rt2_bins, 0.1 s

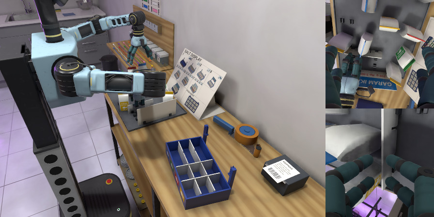R 379 41 83, 0 51 -86, 0 -86 -51, 16, tips 19 -16 131, 19 16 131, -19 16 131, -19 -16 131. L 463 158 282, 0 0 -100, 99 13 0, 112, tips 19 66 131, 19 -66 131, -19 -66 131, -19 66 131. Base. Camera 62 -974 768, 35 74 -57, 90 -44 -1

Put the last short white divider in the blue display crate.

0 128 129 124 128 128 128 219 128 128 128 128 128 128 128 128 128 128 128 128 128 128 128 128 128 128 0 128 128 128 128 128 128 128 128 128 128 128 128 128 128 128
